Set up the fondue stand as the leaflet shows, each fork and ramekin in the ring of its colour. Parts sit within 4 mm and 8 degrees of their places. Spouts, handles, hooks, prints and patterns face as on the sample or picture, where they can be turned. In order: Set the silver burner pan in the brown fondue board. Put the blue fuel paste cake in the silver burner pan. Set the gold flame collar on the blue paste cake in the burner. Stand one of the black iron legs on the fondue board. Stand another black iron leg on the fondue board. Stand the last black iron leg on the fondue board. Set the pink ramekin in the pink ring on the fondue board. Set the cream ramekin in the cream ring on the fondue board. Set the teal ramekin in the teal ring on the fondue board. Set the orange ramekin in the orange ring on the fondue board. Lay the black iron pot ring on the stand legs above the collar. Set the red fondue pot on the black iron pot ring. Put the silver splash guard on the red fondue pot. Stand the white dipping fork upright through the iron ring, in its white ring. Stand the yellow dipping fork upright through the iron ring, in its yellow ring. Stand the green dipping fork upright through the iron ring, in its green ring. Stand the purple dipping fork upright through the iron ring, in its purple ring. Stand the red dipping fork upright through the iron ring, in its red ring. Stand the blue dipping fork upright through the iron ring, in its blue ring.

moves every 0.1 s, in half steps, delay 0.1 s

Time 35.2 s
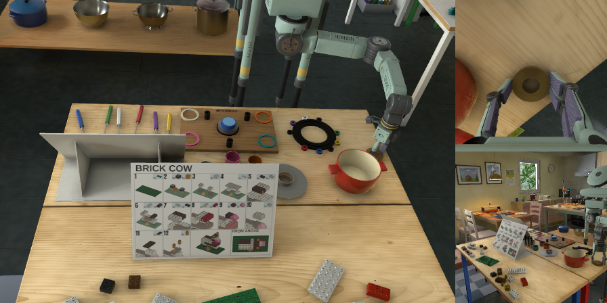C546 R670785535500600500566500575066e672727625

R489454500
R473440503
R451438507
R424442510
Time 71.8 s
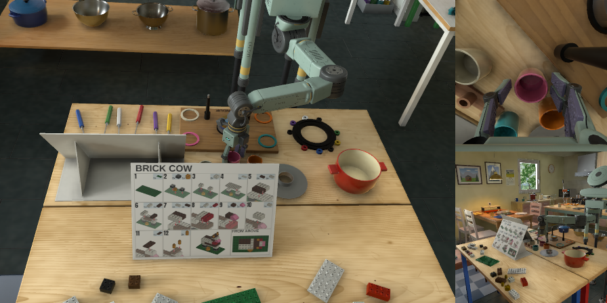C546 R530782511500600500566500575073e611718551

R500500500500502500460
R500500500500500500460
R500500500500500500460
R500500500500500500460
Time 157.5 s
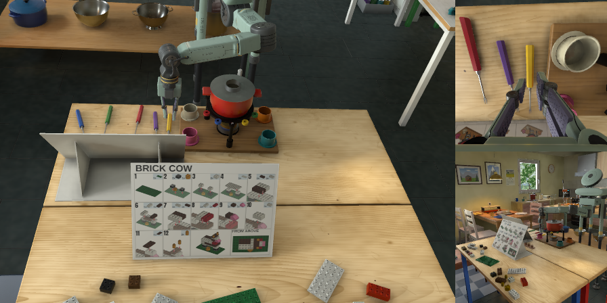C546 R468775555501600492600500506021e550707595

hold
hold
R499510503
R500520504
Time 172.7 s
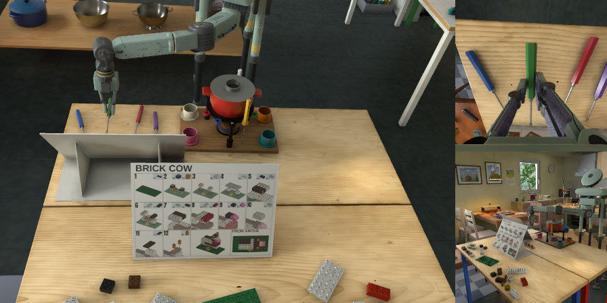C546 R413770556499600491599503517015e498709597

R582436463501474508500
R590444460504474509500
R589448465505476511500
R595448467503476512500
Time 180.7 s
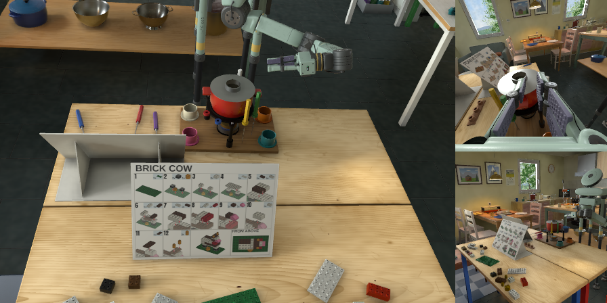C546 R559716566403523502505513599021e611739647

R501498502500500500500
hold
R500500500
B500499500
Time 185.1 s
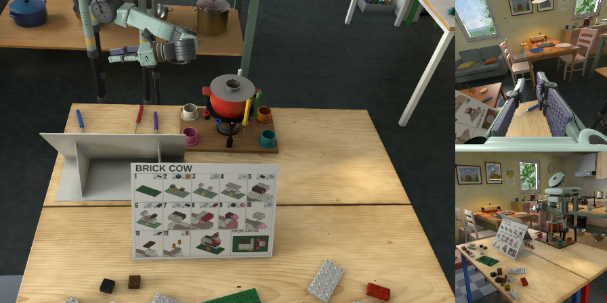C546 R420715555403523502505514599021e473739636

B500482500
B500485499
B500488500
B500491500
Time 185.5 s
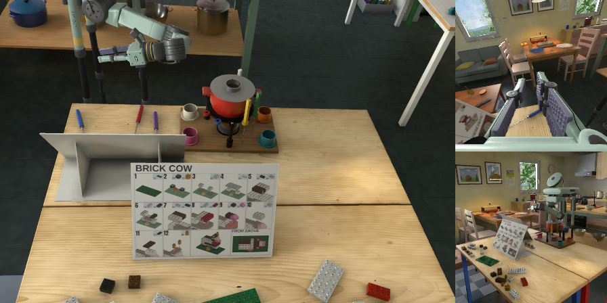C546 R413714554403523502505514599021e465739635

B500495500
hold
hold
R509488501492502490500
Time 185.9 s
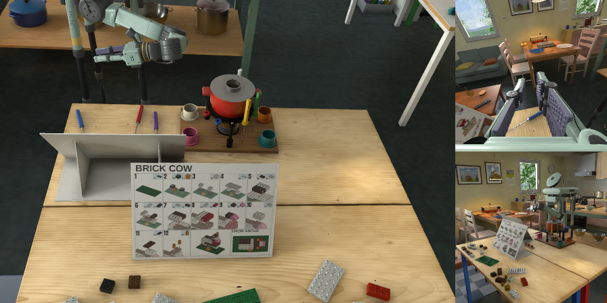C546 R410714554403523502505514599021e462739635

R518480501482504482500
R530498500477506475500
R538528502477508475500
R541544500476510473500
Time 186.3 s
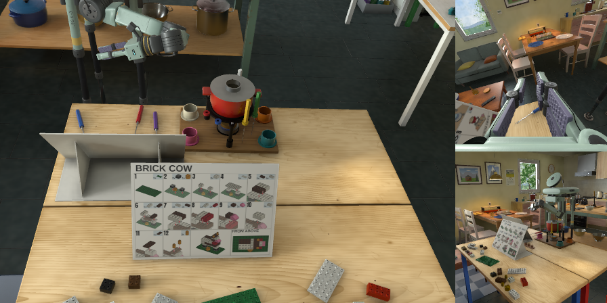C546 R414713554406533501509523597021e463733634

R539548501473512472500
R537548500475512471500
R535548501478512472500e506478515
R538548502477514471500e508466520
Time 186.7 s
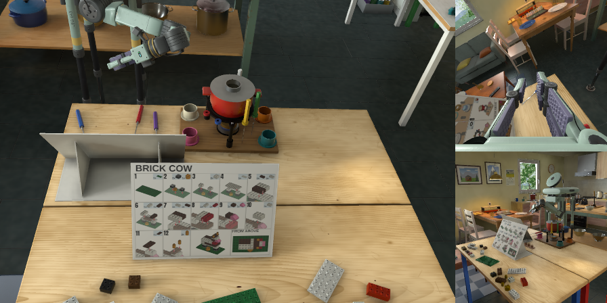C546 R422722554414551501522537590021e463732634

R538546502477514471500e508466520
R537548500479516470500e506468519
R537548500479516472500e507462521
R538548502479518472500e506466519
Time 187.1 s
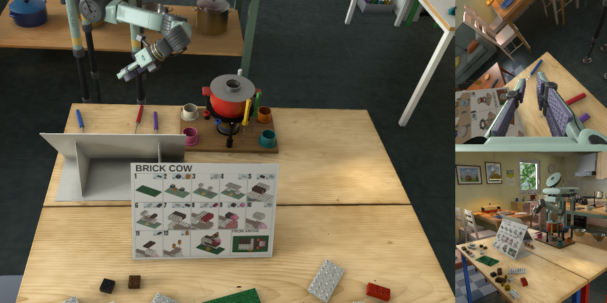C546 R429732555426567499540545580021e464726638

R538548502481518471500e504480520
R538548502481518471500e504490516
R537546500483518470500e504498514
R539546501483520470500
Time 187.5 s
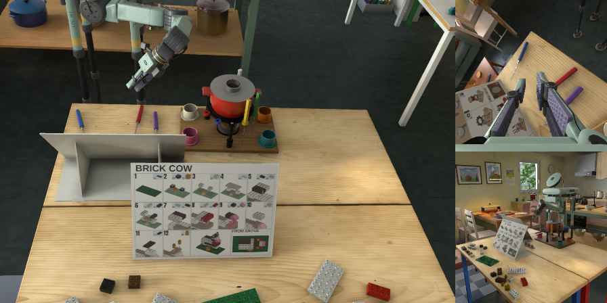C546 R438743555443582498561545565021e466721642

R537546500486522471500
R537546500488522470500
R537548500487522469500
R535548501488522470500
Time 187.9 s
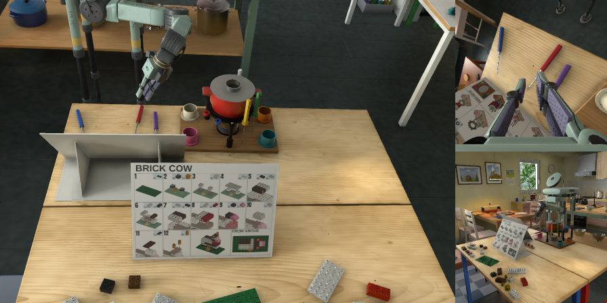C546 R445752555458591496577537552021e466722644

R531552502489522470500
R524554501491522469500
R518554501492522471500
R515556500492524471500
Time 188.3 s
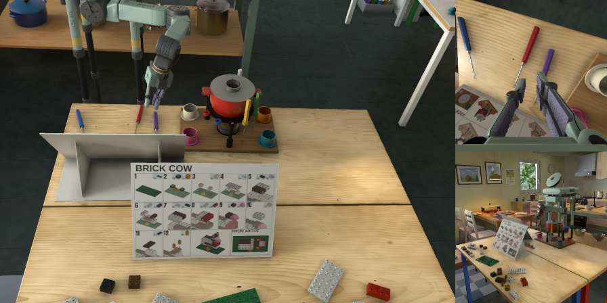C546 R452764555480598494592520534021e467724647

R513556499494524470500
R506550500495520474500
R503544501498514479500
R503526501500508489500
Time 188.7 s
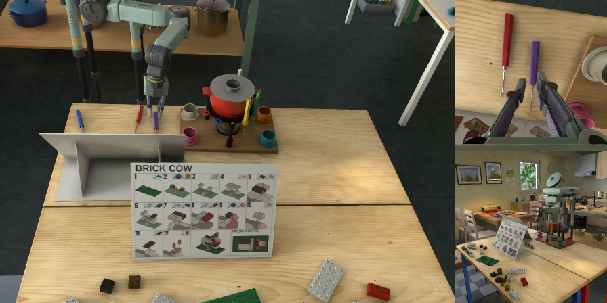C546 R454774555497600492598505520021e467725649

hold
R500500500
hold
R500500500
hold
R500506500
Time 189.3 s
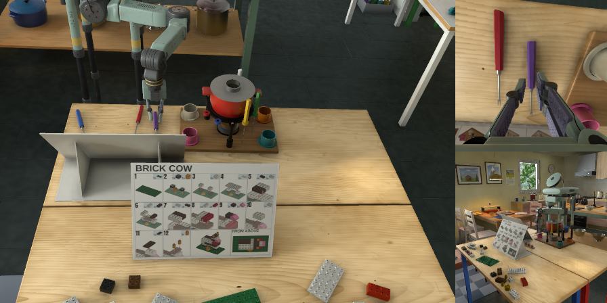C546 R454777555501600492599500517021e467726649

R501516502
R502524504
R502524504497500499500
R501524502
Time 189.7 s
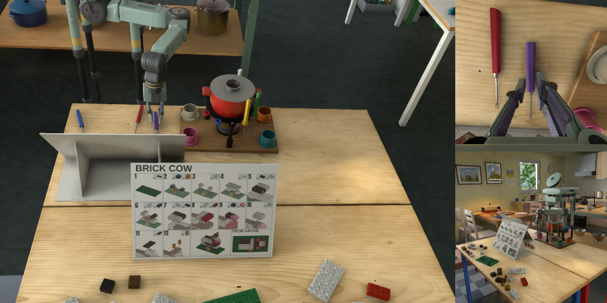C546 R454781555502600491599500517021e468728650

R500526500
R499520498
R497508499
hold
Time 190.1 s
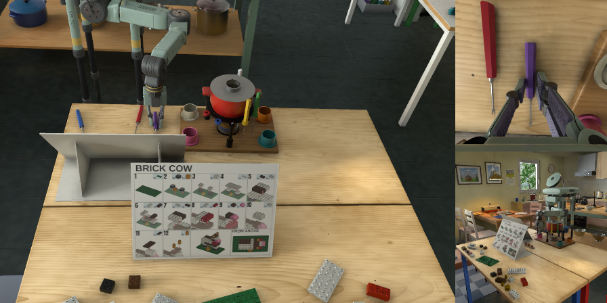C546 R454785555502600491599500517021e468729650

R500500500
hold
R500500500500500500479
hold
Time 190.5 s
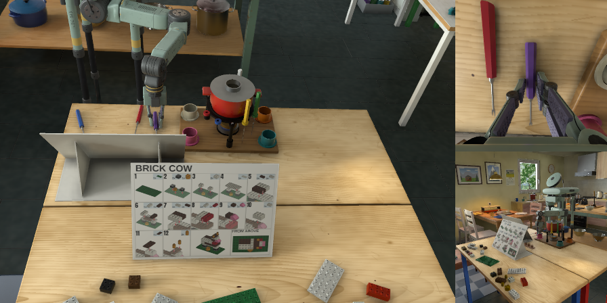C546 R454785555502600491599500517021e468729650

hold
hold
hold
hold
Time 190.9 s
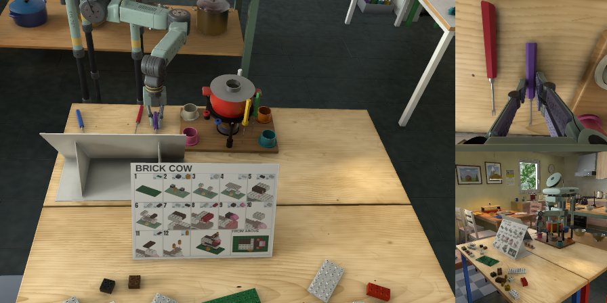C546 R454785556502600491599500517016e468729650

hold
hold
R500494500500494500500
R500482500501486497500
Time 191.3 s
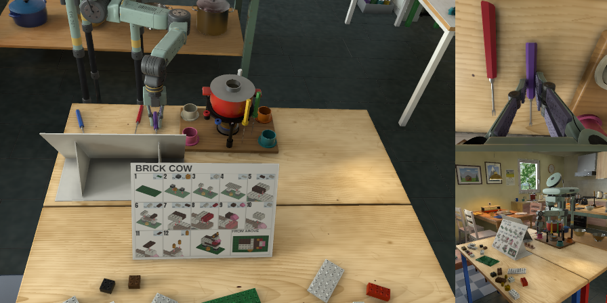C546 R454785556502600491598500518016e468729650

R503470501500474494500
R504460500498460490500
R508454503495444487500
R513446505493430483500
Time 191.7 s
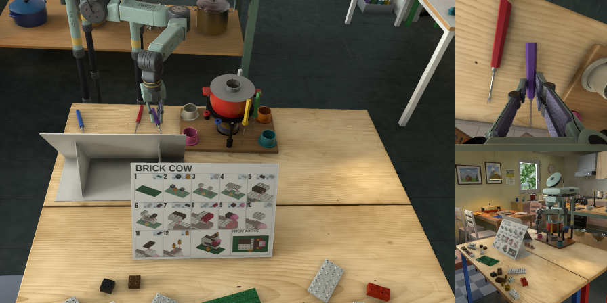C546 R455778556509599491592495539016e468725650

R518444508489422483500
R526440511483416481500e496460500
R531442513478414479500e496466502
R537444515474416479500
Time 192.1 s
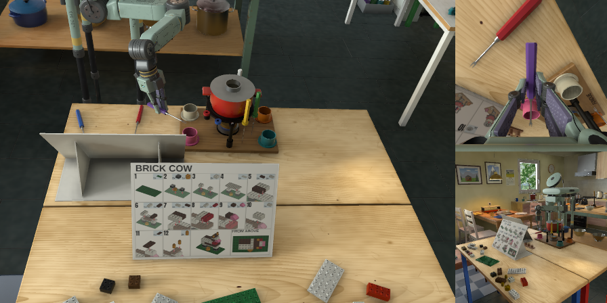C546 R459766557527596491556492583016e467716649

R540448518470416480500
R543450519467418479500e493454514
R543450519463420479500e489444515
R543450519458422478500e492456516
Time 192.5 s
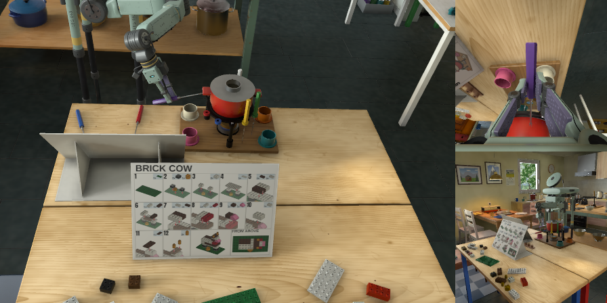C546 R468756561546589493500509600016e466709652

R545450520454424478500e495470519
R544450518450428478500e498484516
R544450518445430477500
R545450520443432478500
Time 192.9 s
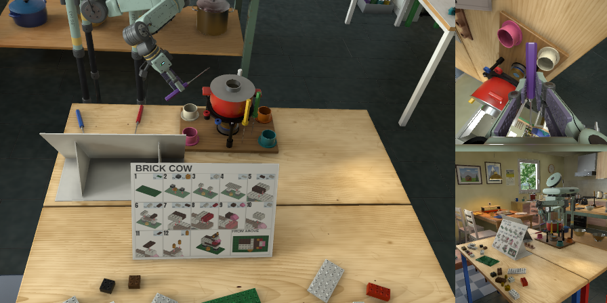C546 R477745565563578493455544578016e465702655

R544452518441436477500
R544448518436438477500
R543450519434442476500e499490518
R543450521430444477500e495482519
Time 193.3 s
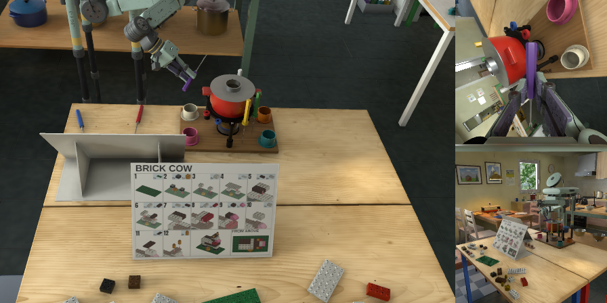C546 R486735569577564494440576525016e465701659

R543450519430450477500
R543450519427454476500
R543450519423456476500e500496522
R543450519420460475500e498492522
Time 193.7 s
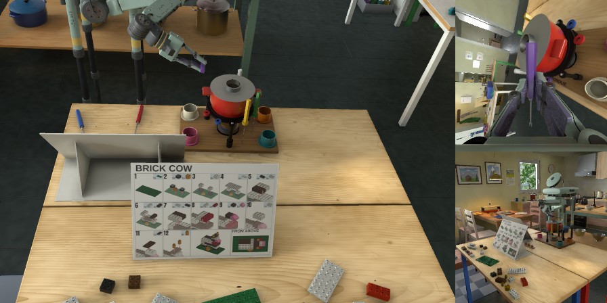C546 R495724573588547495454581464016e465700663

R545448520418464476500e497490525
R544452518418470476500e499498524
R547462519417474474500e499498524
R545484520420480475500e502508525
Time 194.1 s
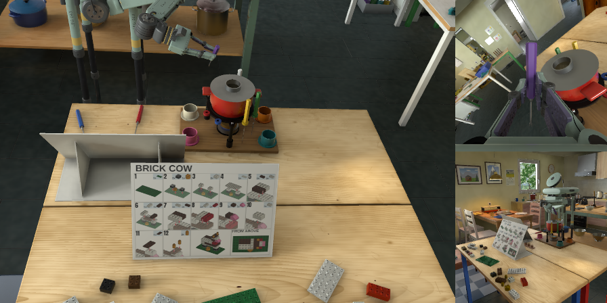C546 R504714577596528495481550416016e464698667

R538508519425484477500e501508519
R524526512434488482500e500502506
R508534503449492487500e498494496
R503536501463496489500e497492488
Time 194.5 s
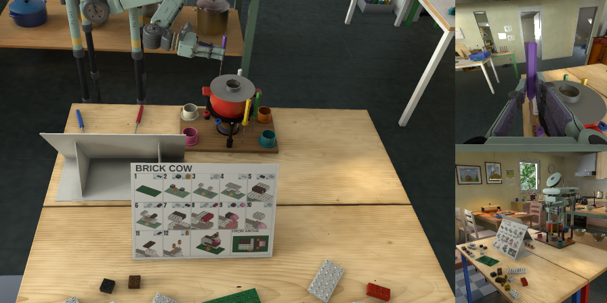C546 R511716580599511496496505400016e465699671

R500526500480498493500e497492493
R500510500e498494496
R500502500498500501500e499498498
hold
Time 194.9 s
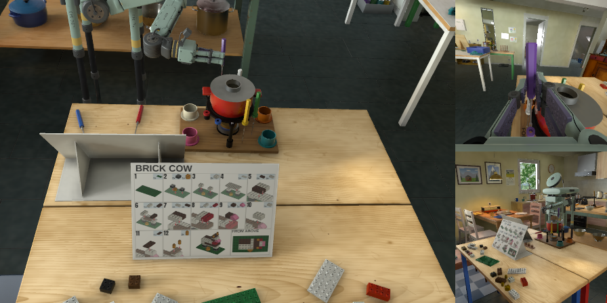C546 R511720580600506496497492400016e464698670

R500502500
R498502501
R498504501498498501500
R498508501498496501500
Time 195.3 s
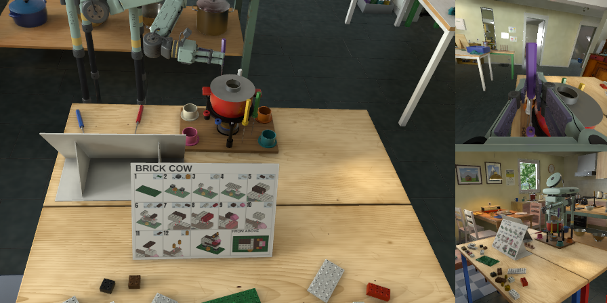C546 R511721580600507496497492400016e464698670

R499510498
R500512500
R502514499
R501520497
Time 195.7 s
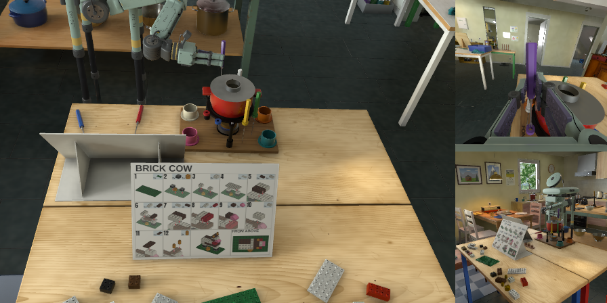C546 R511723580600507498499491400016e465699668

R501526497e501504493
R499534498e497490488
R498540496e498490484
R500546496e502506484
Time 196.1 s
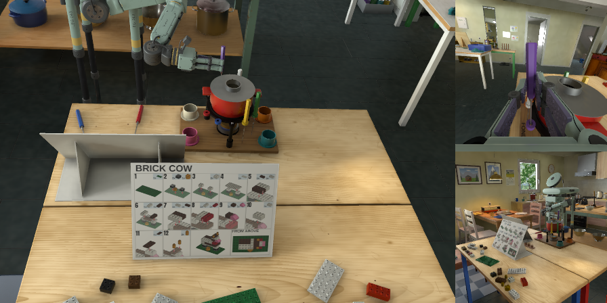C546 R511729580600507498499491400016e465700667

R502552495e504514483
R502552495e500504480
R500548496e500500478
R500542496501500502500
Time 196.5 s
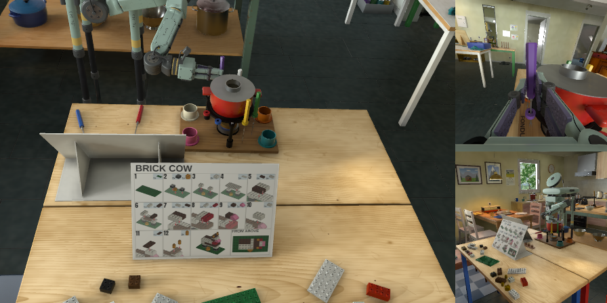C546 R511739578600507498499491400016e465701663

R500540494506500504500e501506482
R500534496510500502500e495494478
R500526496510500502500e493486477
R501520497510500502500e495490483
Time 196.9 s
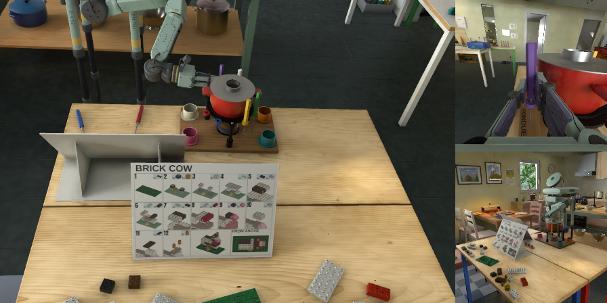C546 R511747577600508498499495400016e465701658

R501514497
R499510498503500501500
hold
R500502500
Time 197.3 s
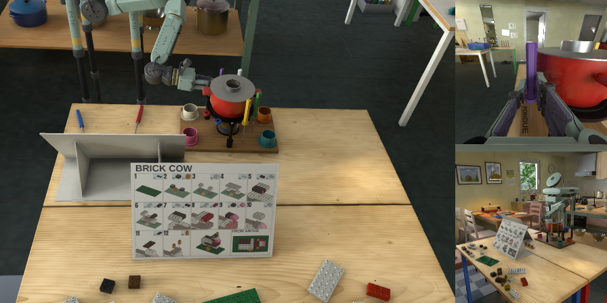C546 R511749577600509499499499400016e464700656

hold
hold
R500502500500500500510
R500502500500500500505
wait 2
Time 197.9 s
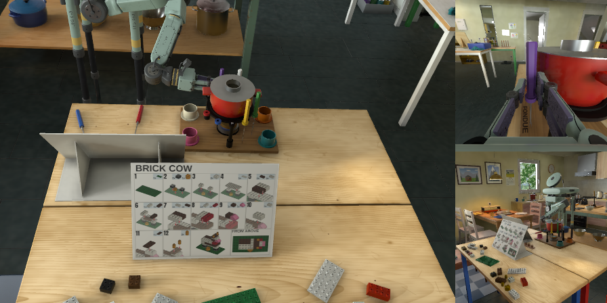C546 R512750577600509499499499400021e464701656

R491498499503500501500
R474496500
R465492499512502504500
R470486502525504509500
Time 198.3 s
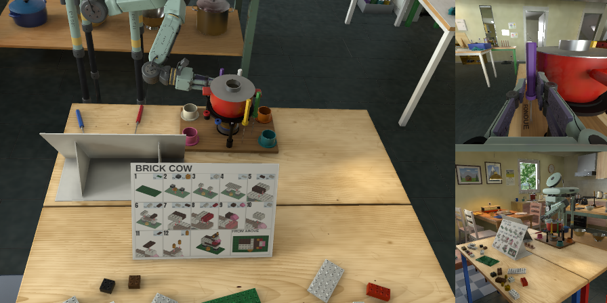C546 R508749577600510499499501400021e464700655

R476480499542506513500
R473480498554510516500e489470511
R463482494567514520500e499490518
R457486496575518523500e504504520
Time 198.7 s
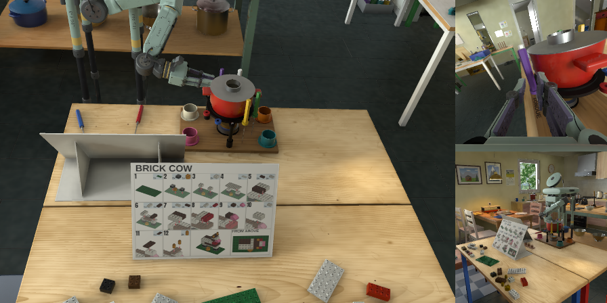C546 R502746577598520498491532406021e462693656

R451492492580524525500e505510513
R449502491580528525500e499500503
R448510489580534525500e498500496
R450514489577536524500e497496493
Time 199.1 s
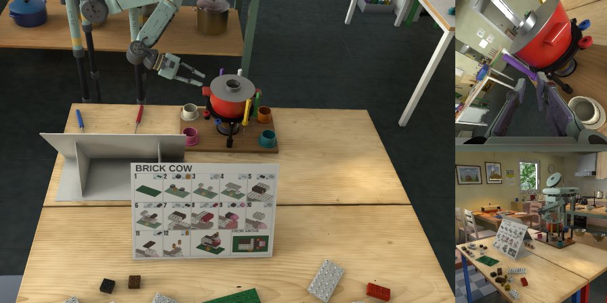C546 R492745575592538497468573440021e462694659

R450518489577540524500e496492491
R450518489572544522500e501504491
R450518489570548523500e500500494
R450518489571550525500e494488492
